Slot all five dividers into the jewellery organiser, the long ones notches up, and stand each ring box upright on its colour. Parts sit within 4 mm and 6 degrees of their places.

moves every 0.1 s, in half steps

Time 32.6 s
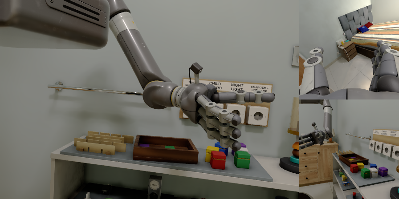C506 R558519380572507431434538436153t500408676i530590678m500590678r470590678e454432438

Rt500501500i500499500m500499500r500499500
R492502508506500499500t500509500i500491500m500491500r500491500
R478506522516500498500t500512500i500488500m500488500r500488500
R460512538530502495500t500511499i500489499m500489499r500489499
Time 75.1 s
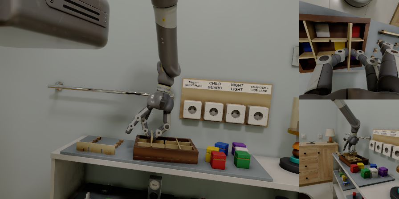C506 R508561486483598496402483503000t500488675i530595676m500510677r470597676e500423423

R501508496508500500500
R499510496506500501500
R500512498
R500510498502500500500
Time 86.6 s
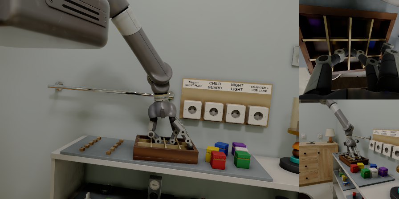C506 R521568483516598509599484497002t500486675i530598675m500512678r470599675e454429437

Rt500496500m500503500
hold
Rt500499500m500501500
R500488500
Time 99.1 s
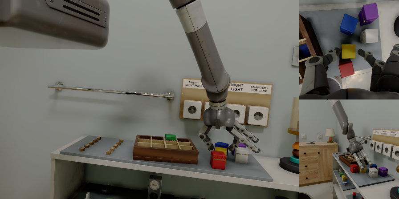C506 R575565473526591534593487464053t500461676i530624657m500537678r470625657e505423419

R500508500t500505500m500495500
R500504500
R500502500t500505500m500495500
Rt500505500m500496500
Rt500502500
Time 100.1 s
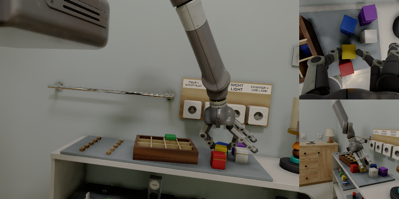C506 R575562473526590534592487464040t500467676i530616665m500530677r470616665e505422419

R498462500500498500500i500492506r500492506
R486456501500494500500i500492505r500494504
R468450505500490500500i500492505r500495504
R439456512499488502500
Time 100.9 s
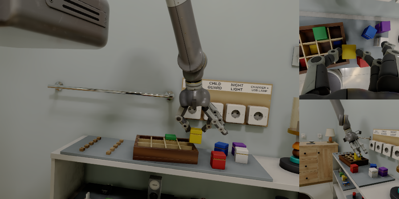C506 R547548478520590538597487480040t500467675i530600674m500530678r470606672e496403416

R398500520500484500500i500497501e465480508
R395504518499486502500i500497501e431488529
R390502522500486502500i500496501e414492535
R404504519500488500500e413498533
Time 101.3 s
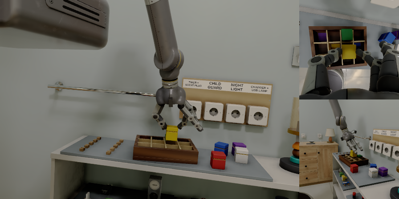C506 R524549483515591540599488490040t500467675i530595676m500530678r470608671e483400421

R423506514500492500500e426502526
R449510510500496500500e451506518
R472512504
R486508503
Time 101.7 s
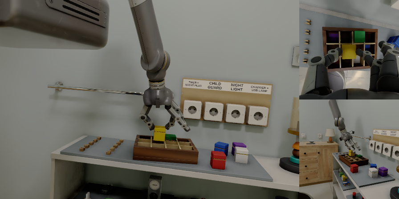C506 R514551485515591540599487493040t500467675i530594676m500530678r470608671e471401425

R496504501
hold
hold
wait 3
R500508500
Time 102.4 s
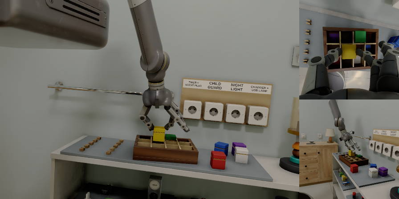C506 R514551485514591540599487493040t500467675i530594676m500530678r470608671e470401426

R500518500500498500500
R500524500
R500526500
R498530499
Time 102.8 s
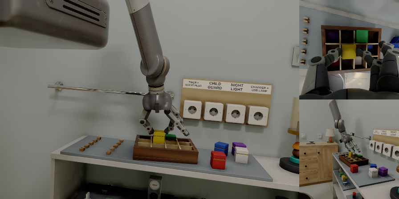C506 R514556485514591540599487494040t500467675i530594676m500530678r470608670e469406428

R500528500
R500524500
R500518500t500510498m500484496
R500512498t500503499m500495499
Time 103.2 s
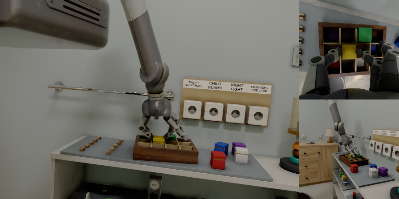C506 R514562485514591540599487494040t500467675i530594676m500531678r470608670e467411431

R500506500t500499500m500501500
Rt500498500m500502500
Rt500497500m500503500
Rt500496500m500504500
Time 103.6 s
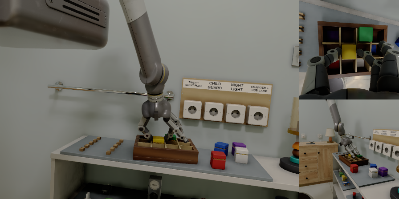C506 R514562485514591540599487494045t500465676i530594676m500533678r470608670e467412431

Rt500495500i500514493m500504500r500508494
Ri500520489r500512491
R500496500r500512490
R500486500i500518488r500509492
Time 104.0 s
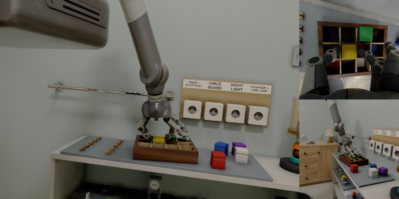C506 R514562485514591540599487494053t500461676i530611667m500537678r470617663e467412431

R502474500r500507494
R506468499500502500500i500509493e523468482
R514468499e530468481
R541470499500504502500i500502498r500501499e548474476
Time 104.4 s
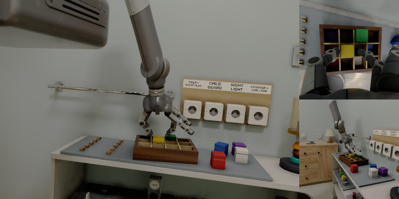C506 R516556485515590540599487493054t500461675i530623659m500537678r470624657e470406428

R567476495500506502500e571482471
R593482493500508500500i500503497
R609490491498508500500
R611496492500508500500e581516471
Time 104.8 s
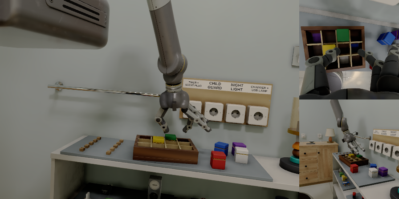C506 R534552483517591539598487488054t500460675i530622659m500537678r470625657e489404420

R611498490502508500500e534526496
R603500492500508500500e517536510
R610498495500510500500
R615500491500510500500
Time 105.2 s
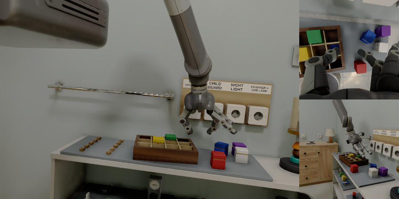C506 R558552482519591538597488481054t500460675i530622659m500537678r470625657e495411421

R619500489500510500500
R613502492501510498500
R611504492501508498500
R603510492501508498500
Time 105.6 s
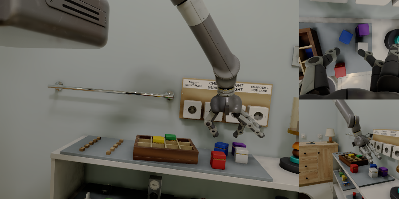C506 R584552480521591536596488474054t500460675i530622659m500537678r470625657e503424421

R589516493
R557522497
R529526499
R510518500
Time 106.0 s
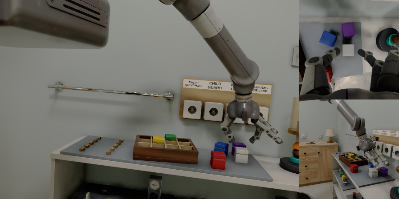C506 R598557478522591536595488472054t500460675i530622659m500537678r470625657e510436419

R502508500
R500500500500502500500
hold
hold
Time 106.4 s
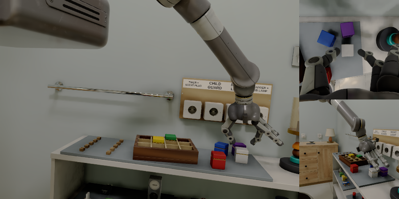C506 R598558478523591536595488471054t500460675i530622659m500537678r470625657e511437418

hold
hold
R500508502
R500518502
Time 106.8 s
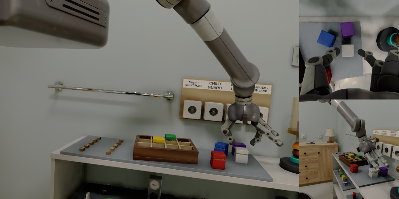C506 R598559479523591536595487471054t500460675i530622659m500537678r470625657e511438418

R500526500500498500500
R500526500
R500522500
R498516500t500504500i500502498m500496500
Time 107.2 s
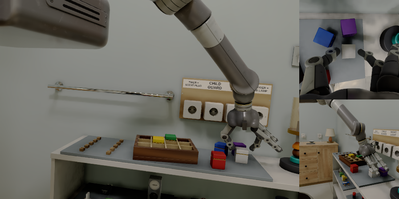C506 R598565479522591536595488472054t500461675i530622659m500537678r470625657e512443418

R500508500m500495500
R500504500t500504500
Rt500504500i500503497m500495500
Rt500504500m500495500
Rt500504500m500499500
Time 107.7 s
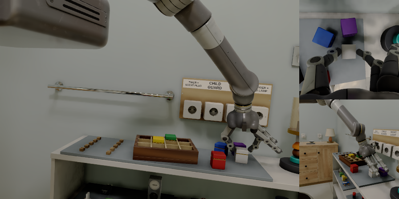C506 R598566479522591536595487472044t500465676i530621660m500532678r470625657e512444418

Ri500503497m500493498r500498502
R500498500t500508498i500499500m500485496r500493506
R500486500t500512496i500495504m500478493
R500472500t500513496i500493505m500480494r500492506
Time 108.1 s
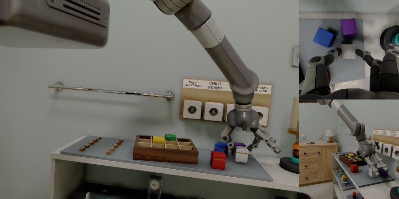C506 R598564479522591536595487472041t500466675i530615665m500530678r470619662e512443418

R500462500t500514496i500494504m500480494r500492506
R496458499500498500500i500496502r500492506e487468507
R477450499500494500500r500492505
R454448495500492500500i500502498r500492505
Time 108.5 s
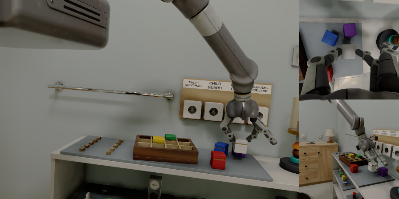C506 R595554478522590537596487475040t500466675i530604673m500530678r470609668e509434419

R422456490500492500500r500492505
R394474488498492500500r500492505
R382488489498490500500r500492505
R378496488499488502500
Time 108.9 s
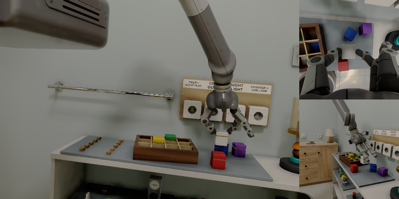C506 R572549476520590538597487481040t500466675i530602674m500530678r470601674e502414418

R377500486499488502500
R379502485499490502500e489444478
R386502488500490502500e486456485
R397502489500490502500e462470505
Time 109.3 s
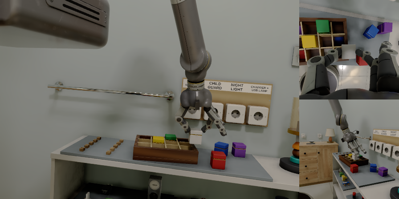C506 R547548473516590540599487489040t500466675i530602674m500530678r470598675e499401413

R405506488498492500500e433482528
R409506490498494500500e422490535
R428508492500496500500e439496527
R457512494e463506519
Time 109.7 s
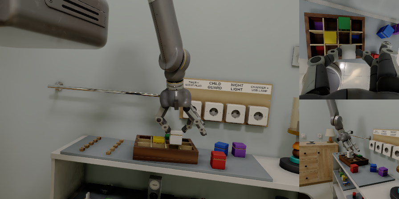C506 R529550471515590540599487493040t500466675i530602674m500530678r470598675e484398420

R483512496e482508512
R494508499e495506505
Re502502500
hold
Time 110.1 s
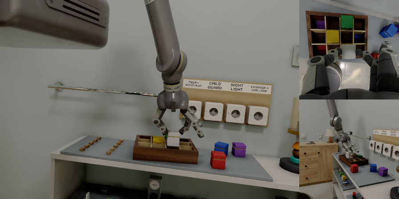C506 R528551471515590540599487493040t500466675i530602674m500530678r470598675e481399421

hold
hold
hold
hold
R502508500
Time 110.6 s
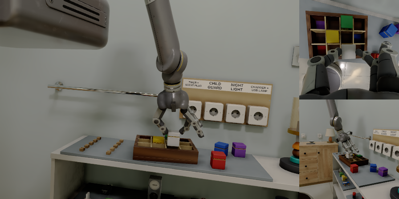C506 R528551471515590540599487493040t500466675i530602674m500530678r470598675e482399421

R502518500500498502500
R500524500
R502526500
R500528500
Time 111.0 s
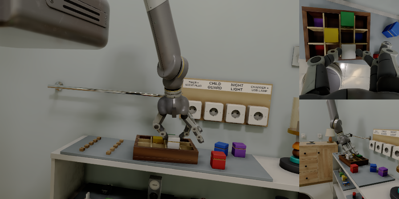C506 R528557471513591540599488494040t500466675i530602674m500530678r470598675e483404423

R500528500
R500524498
R500518500t500510498i500505497m500485496
R500512500t500503499i500502499m500495499
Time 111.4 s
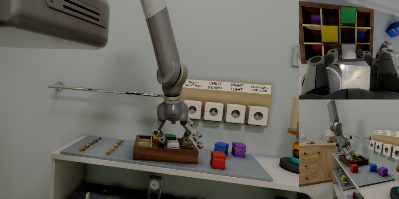C506 R528562471513590540599488494041t500466675i530603674m500530678r470598675e482409426

R500506500t500499500i500501500m500501500
Rt500498500m500502500
Rt500497500i500499501m500503500
Rt500496500i500499501m500504500
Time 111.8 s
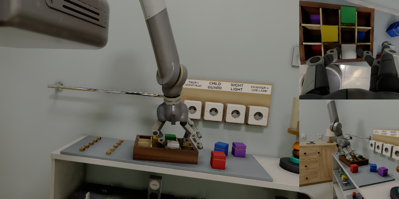C506 R528562471514590540599488494046t500464675i530603673m500533678r470598675e482410426

Rt500496500i500503498m500504500r500505497
Rt500498500i500508495r500510494
R500498500i500510493m500502500r500515491
R500486500i500511492r500516490
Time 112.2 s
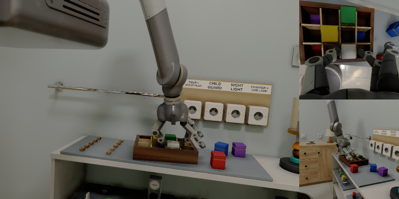C506 R528562471514590540599488494052t500461675i530610669m500536678r470610669e482410426

R500472500i500510493m500501500r500514490
R502464500i500512491r500509493
R508464498t500499500i500510492
R529468491503502503500r500505496
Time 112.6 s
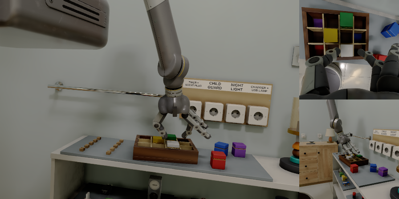C506 R529554471514590541599488494053t500461675i530622659m500537678r470621661e482403423

R553476481503502505500i500503497r500504496
R584486472503502505500i500502498e584494456
R605496467506504507500r500504496
R615500465506504509500i500503497
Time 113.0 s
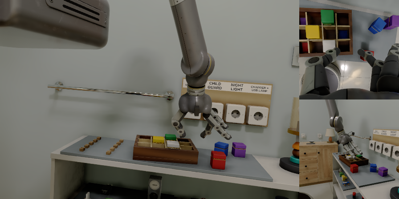C506 R549552465511589543599493491053t500461675i530622659m500537678r470621661e498402415

R613502463506504507500
R597508467505504505500
R574520474505502505500i500504496
R544528488r500505496
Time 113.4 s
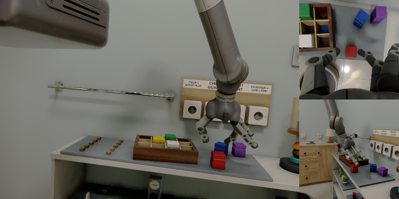C506 R568555458508588546599498489053t500461675i530622659m500537678r470622660e512409408

R521532495
R506520499r500503497
hold
hold
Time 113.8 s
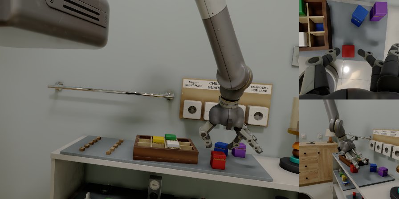C506 R569559458508588547599497489053t500461675i530622659m500537678r470625657e515414408

hold
hold
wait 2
R498508500
R498518500
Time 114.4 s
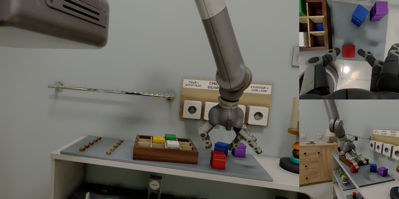C506 R569560458508588546599497488053t500461675i530622659m500537678r470625656e515414408

R500526500
R500526500
R500522500
R500516500t500503500i500503498m500496500
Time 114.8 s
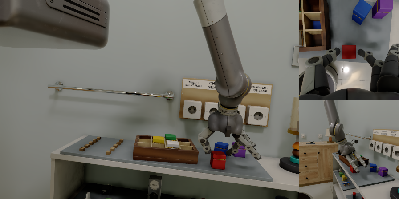C506 R569565458508588547599497489053t500461675i530622659m500537678r470625656e516418408

R500510500t500504500m500495500
R500506500
Rt500504500m500495500
Rt500504500m500495500
Rt500504500m500495500
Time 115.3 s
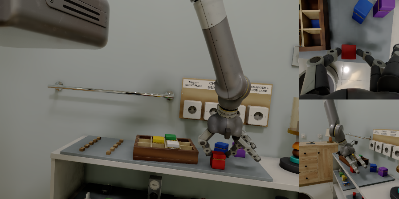C506 R569566458508588547599497489043t500465676i530625657m500531678r470625656e517420409

Ri500499501m500494498r500498502
R500496500t500508498i500493506m500486496r500493506
R500484500t500513496m500479493
R500472500i500492506m500481494r500492506
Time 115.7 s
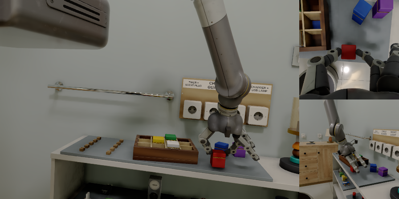C506 R569564458508588547599497488040t500466675i530619662m500529678r470619661e516418408

R500464498498506500500t500514497i500492506m500480494r500492506
R498458500495516503500t500514497i500492506r500492506
R497446503493524506500i500492505r500492505
R497436503491532506500i500492505r500492505
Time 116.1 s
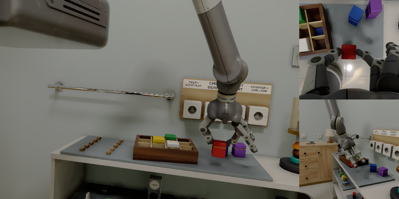C506 R569553458512590542597499475040t500467676i530609668m500530678r470610668e511410410

R481444498491534504500i500492505r500492505
R462460497493530504500i500492505r500492505
R455480494495524503500i500492505r500492505
R460492495496522501500i500493504r500492504
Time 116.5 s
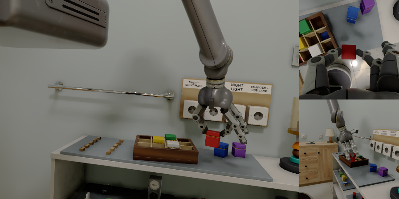C506 R562546457518592535589500454040t500467676i530601674m500530678r470601674e499401413

R456500496496522501500
R446500496496526501500
R425500495494536501500r500497501e430482525
R407500497494546501500e414480526
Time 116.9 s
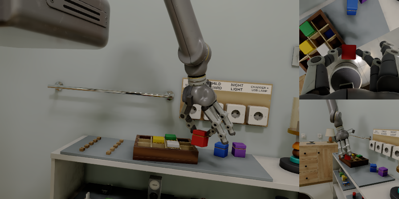C506 R548546456524593527575499434040t500467676i530598676m500530678r470595676e488397417

R410500503496544499500e425482520
R423502506497538497500e465482500
R432502508497534497500e504478483
R423502514497540497500e500486490
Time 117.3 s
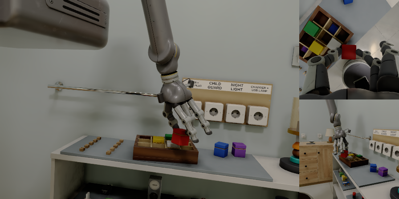C506 R531546457533593516552496415040t500467676i530597676m500530678r470594676e478392418

R407498532501550494500e467498510
R393502542500554492500
R395502553502554489500
R408506553504550489500
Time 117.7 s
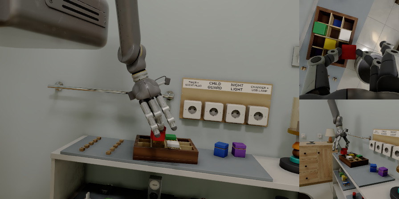C506 R510546467543590502514496401040t500467676i530597676m500530678r470594676e468394422

R421514547504542489500
R446522533502526491500
R471528517501510496500
R493522504
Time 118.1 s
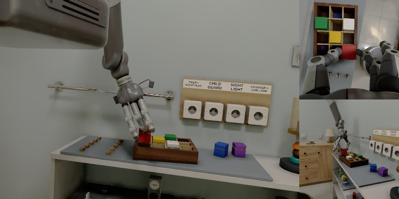C506 R499551472547588495497497400040t500467676i530597676m500530678r470594676e458403428

R500510500
hold
hold
hold
hold
